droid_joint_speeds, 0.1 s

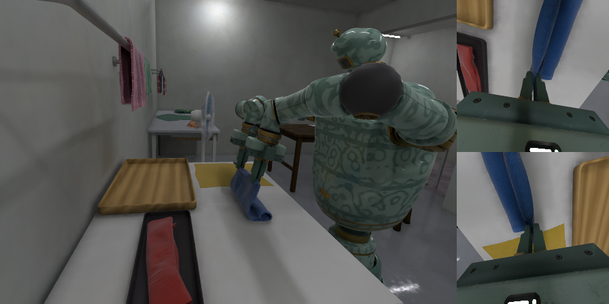R joints 93 31 -83 117 113 -115 33, 453 -90 116, 21 1 -98, 98 1 21, 5. L joints 115 24 -106 115 113 -89 27, 449 60 121, 22 -1 -98, -98 -1 -22, 5. Torso joints 298. Base. Camera 693 702 386, -23 -94 -26, -97 22 6

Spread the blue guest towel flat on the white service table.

[0.00, 0.02, -0.20, 0.52, -0.29, -0.01, 0.50, 0.97, 0.05, -0.03, -0.12, 0.51, -0.35, 0.06, 0.57, 0.95, 0.000, 0.000, 0.000, 0.00]
